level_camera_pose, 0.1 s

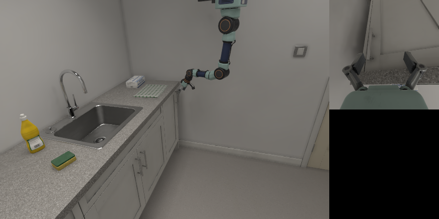R 115 686 1771, -42 87 26, -55 -1 -84, 96. Base. Camera 1531, -3 44 90, 100 7 0
R529672693458587526445499416096 B500500500

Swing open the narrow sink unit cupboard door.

R532680701449579535443500418096
